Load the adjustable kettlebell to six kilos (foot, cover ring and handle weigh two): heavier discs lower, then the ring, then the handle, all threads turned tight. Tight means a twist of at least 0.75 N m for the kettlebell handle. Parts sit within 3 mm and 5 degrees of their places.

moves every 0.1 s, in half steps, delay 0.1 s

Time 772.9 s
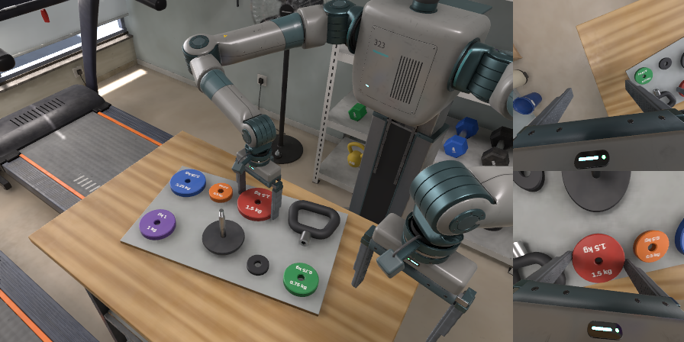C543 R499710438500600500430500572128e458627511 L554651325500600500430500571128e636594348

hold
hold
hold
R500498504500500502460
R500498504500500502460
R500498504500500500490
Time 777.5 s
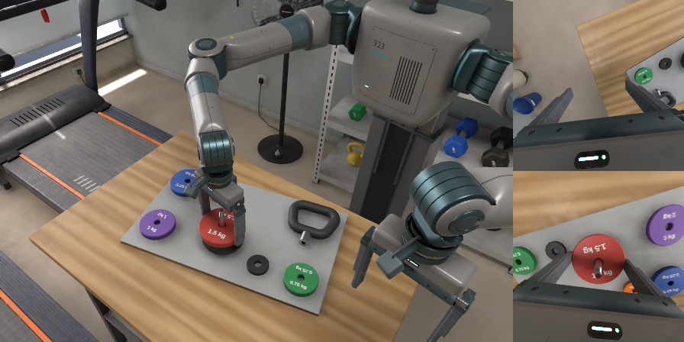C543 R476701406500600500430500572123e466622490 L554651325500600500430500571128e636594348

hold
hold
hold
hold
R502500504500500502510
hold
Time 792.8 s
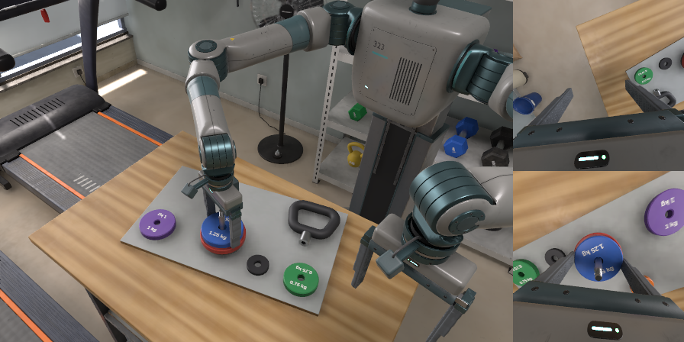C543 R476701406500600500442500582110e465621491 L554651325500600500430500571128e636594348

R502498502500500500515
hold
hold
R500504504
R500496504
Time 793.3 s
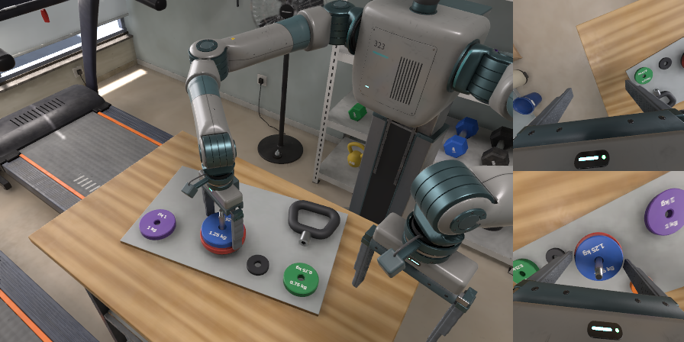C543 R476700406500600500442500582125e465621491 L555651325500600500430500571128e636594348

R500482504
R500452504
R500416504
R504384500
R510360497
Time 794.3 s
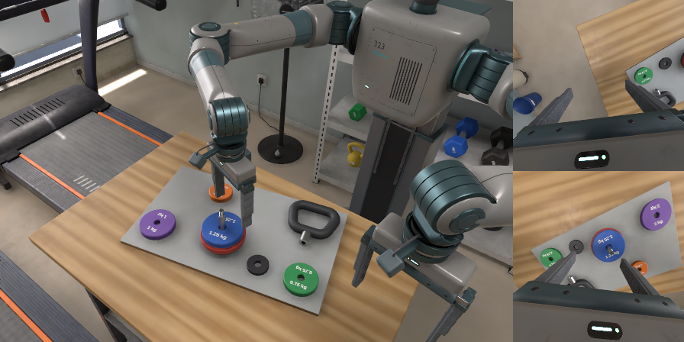C543 R486675400500600500442500582108e468607486 L554651325500600500430500571128e636594348

R630556424e574532397
R628566425e580536400
R628572427
R622576431
R613578434
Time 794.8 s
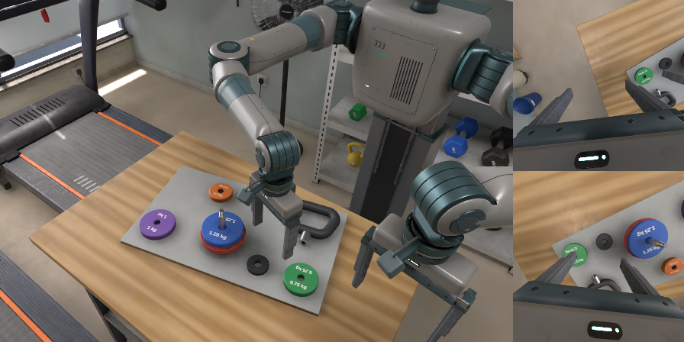C543 R512687384500600500442499582108e484614464 L555651325500600500430500571128e636594348

R594578447
R569578461
R544572477
R525562490
R510546497
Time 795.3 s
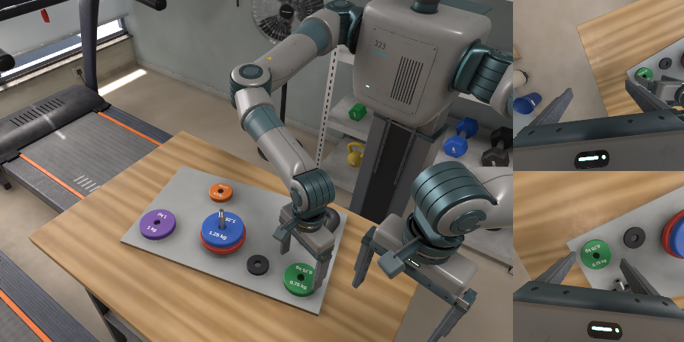C543 R525702376500600500442500582108e495622455 L555651325500600500430500571128e636594348

hold
hold
R502502502
hold
hold
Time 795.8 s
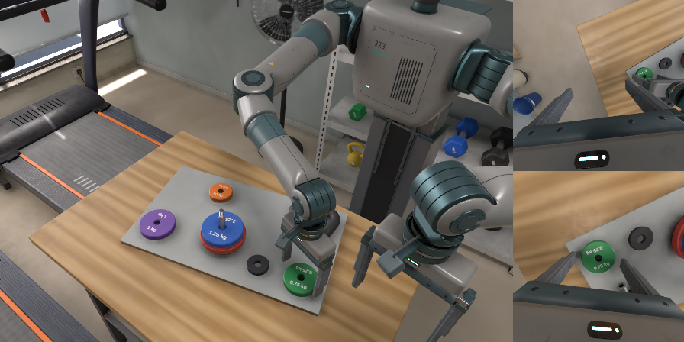C543 R526705375500600500442500582108e496625455 L555651325500600500430500571128e636594348

hold
hold
hold
R498498502
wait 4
R500508504
R502520504
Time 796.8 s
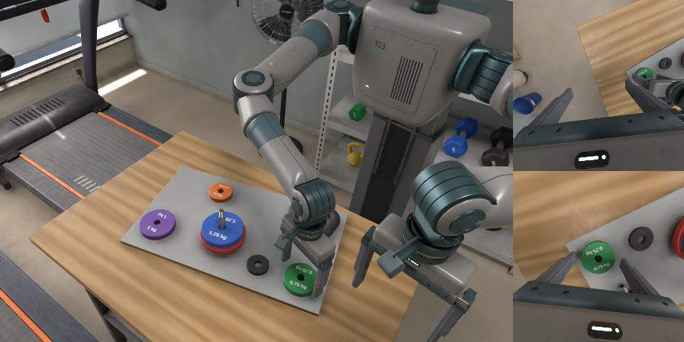C543 R525706375500600500442500582108e496625455 L555651325500600500430500571128e636594348

R502528504
R502528502
R500520502502500500500
R500510502502500500460
R500502504500500500460
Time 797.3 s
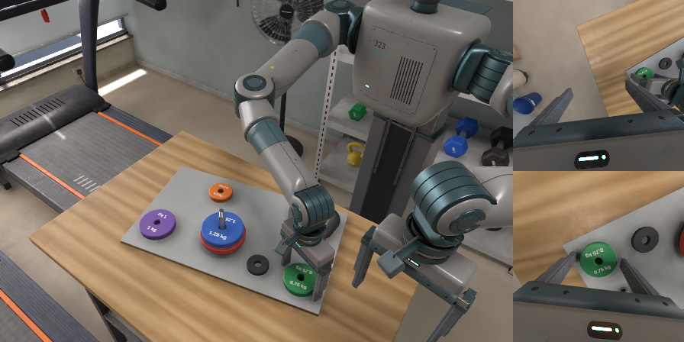C543 R526710375500600500442500582106e497628454 L555651325500600500430500571128e636594348

R500500504500500500460
R500498504500500500490
R500498504500500500490
R500498504500500500490
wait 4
R500484504
R500462504
R498422504
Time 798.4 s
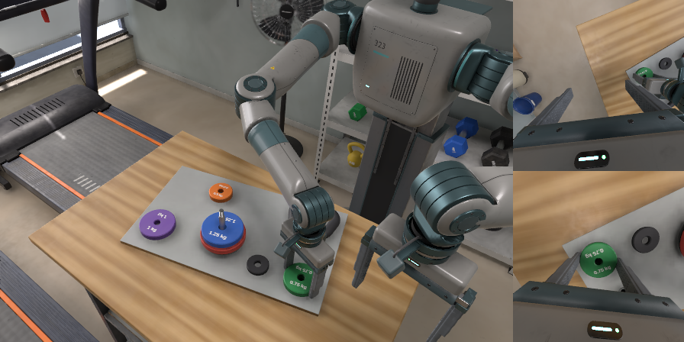C543 R525710375500600501442499582086e497627454 L555651325500600500430500571128e636594348

R494382506498500500500
R472356520
R445352538
R411370558
R384394574
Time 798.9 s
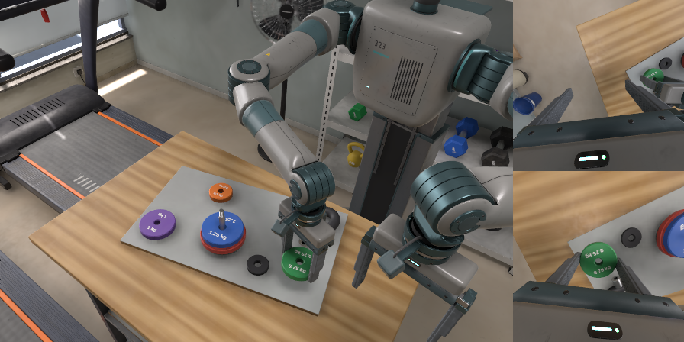C543 R521690378500600500442500582086e489614459 L555651325500600500430500571128e636594348

R367416584
R361430588
R363448588
R369466584
R374484581
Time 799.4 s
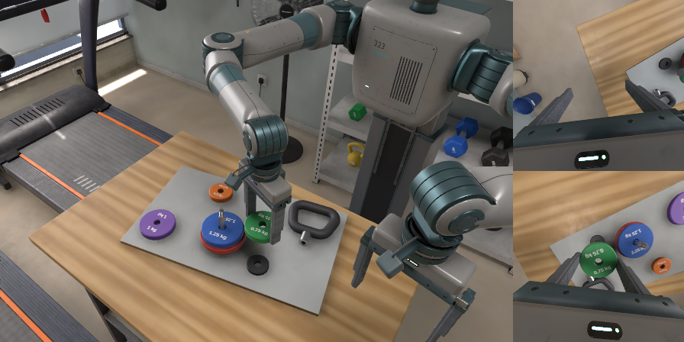C543 R496676393500600500442500582086e473607478 L554651325500600500430500571128e636594348

R382496575
R401502563
R426504549
R458500531
R479496518
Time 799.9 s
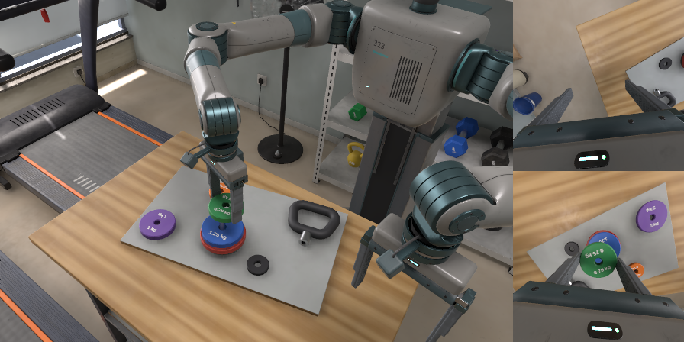C543 R477676405500600500442500582086e465608490 L554651325500600500430500571128e636594348

hold
hold
hold
hold
R502506502
R502518502
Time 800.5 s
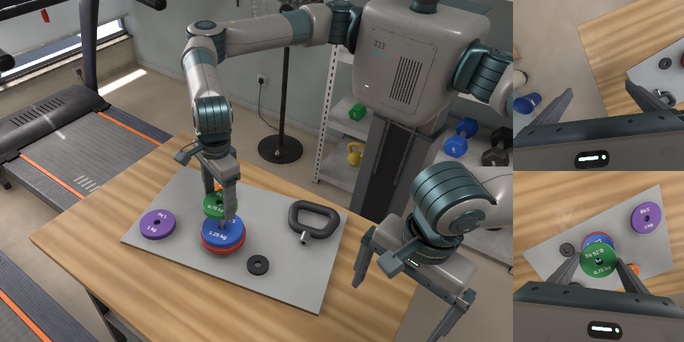C543 R475677406500600500442500582086e465608491 L554651325500600500430500571128e636594348

R502534502
R502544502
R502550502
R502554504
R502560504
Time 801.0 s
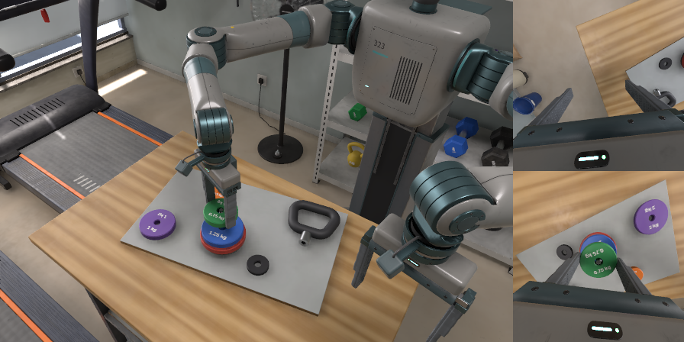C543 R475686406500600500442500582086e465613491 L554651325500600500430500571128e636594348

R500562504
R500552502
R500536502
R500518502
hold
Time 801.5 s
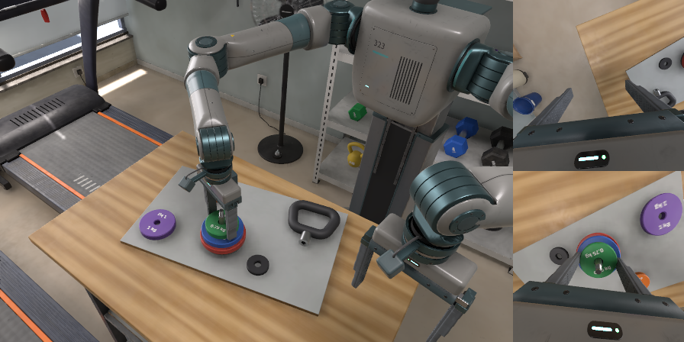C543 R475695406500600500442500582086e465618491 L554651325500600500430500571128e636594348

hold
hold
R500500504500500500515
hold
hold
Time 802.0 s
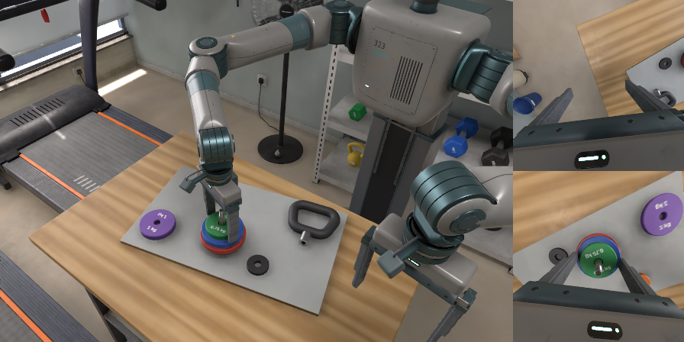C543 R475696406500600500442500582101e465619490 L555651325500600500430500571128e636594348

R502502504
R502494504
R502480502
R500454502
R500422502
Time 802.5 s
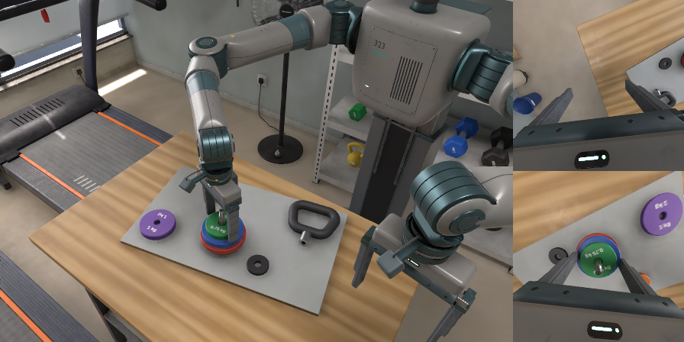C543 R475695406500600500442500582101e465619490 L554651325500600500430500571128e636594348

R499394512
R498374530
R495392562500500500492e476440552
R491434600e463460588
R487488625
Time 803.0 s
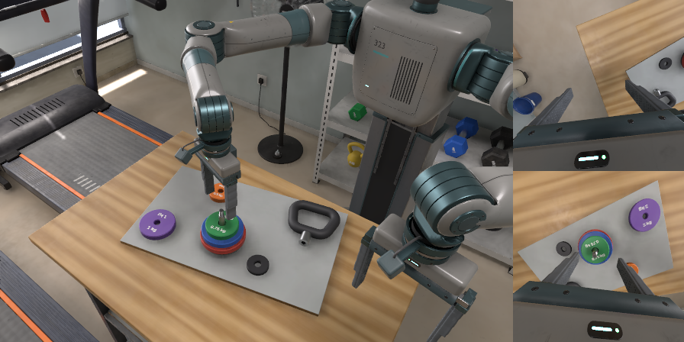C543 R475675412499600500442500582093e462607497 L555651325500600500430500571128e636593348

R486536639
R486566639
R486584635
R489592625
R490594610
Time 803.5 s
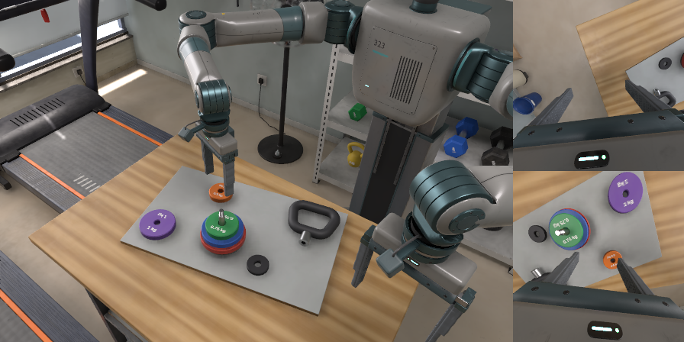C543 R472686437499600500442500582093e455613521 L554651325500600500430500571128e636594348

R493592588
R495588564
R499576542
R500564522
R499544512
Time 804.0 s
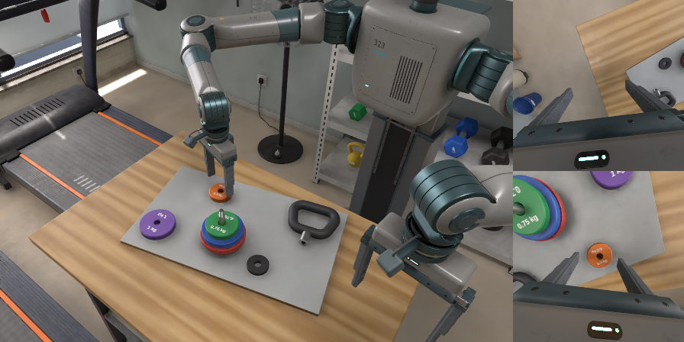C543 R471701449500600500442500582093e454620531 L554651325500600500430500571128e636594348

R502526506
hold
hold
hold
hold
hold
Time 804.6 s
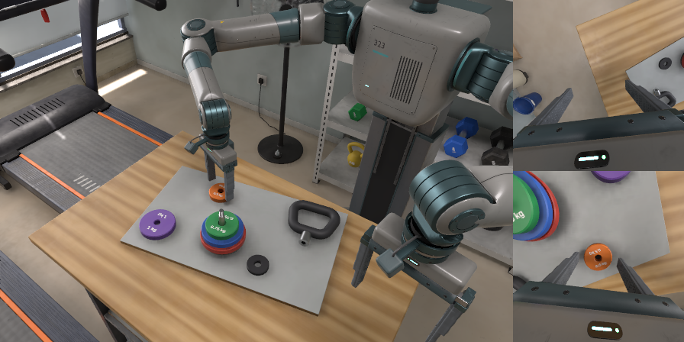C543 R471706450500600500442500582093e454623532 L554651325500600500430500571128e636594348

hold
R502498500
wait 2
R502510500
R502522500
R502530500498500498500
R500528500
R500520500
R500510502500500500460
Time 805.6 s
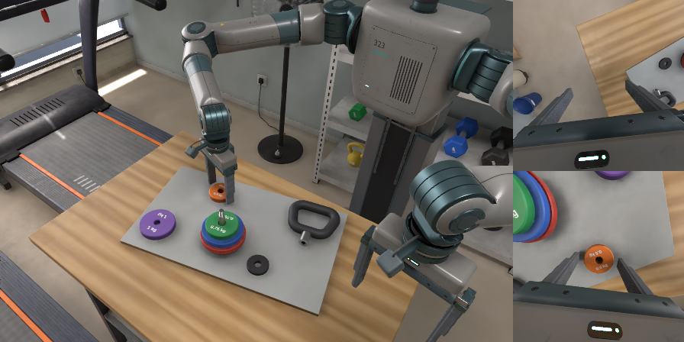C543 R471709450500600500442500582093e454625532 L554651325500600500430500571128e636594348

R502504502500500502460
R502500502500500502460
R502498500500500500490
R502498502500500500490
R502498502500500500490
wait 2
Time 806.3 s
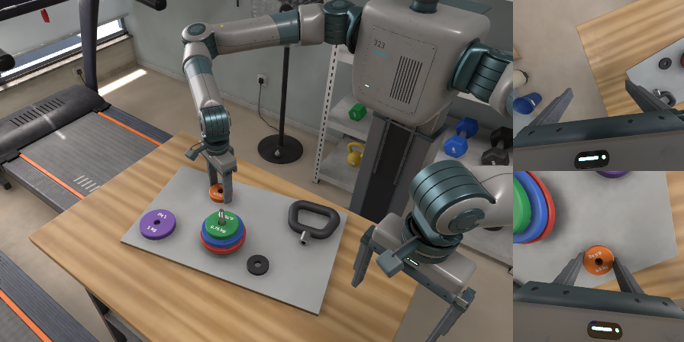C543 R471711450501600500442501582071e454626532 L554651325500600500430500571128e636594348

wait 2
R502484500e498486494
R502462500
R500422498
R502386494
R504358472
R508350446
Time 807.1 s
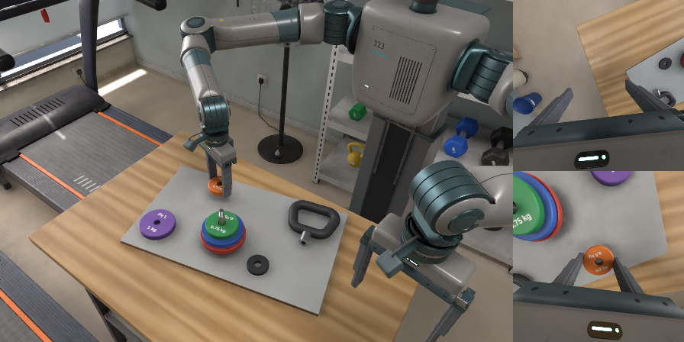C543 R471698449500600500442501582071e454619532 L554651325500600500430500571128e636594348

R513360411
R515380381
R518412363
R521440355e539470355
R521468357e545484361
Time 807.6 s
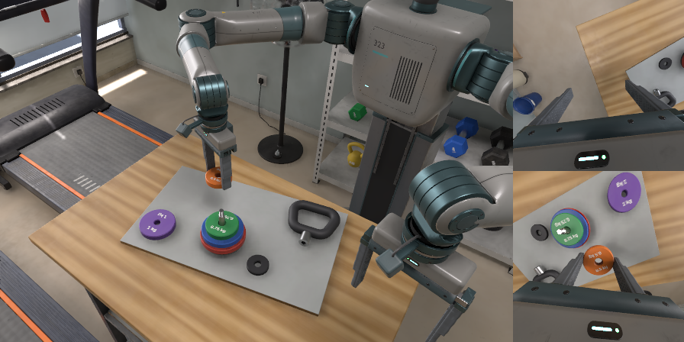C543 R473677428501600501442500582071e457609511 L554651325500600500430500571128e636594348

R520488367e550492365
R514500391
R510504419
R506502450
hold
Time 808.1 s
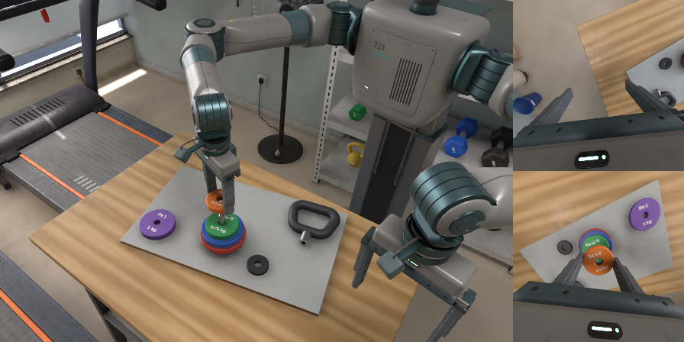C543 R475677408501600501442500582071e464608494 L554651325500600500430500571128e636594348

hold
hold
hold
hold
R500504504
R500514506500500502500
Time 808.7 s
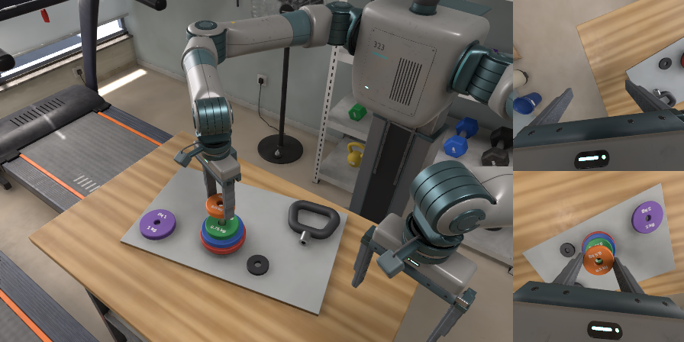C543 R476677406500600500442500582071e465608491 L554651325500600500430500571128e636594348

R500528506
R500536504
R500542504
R502544504
R502544504
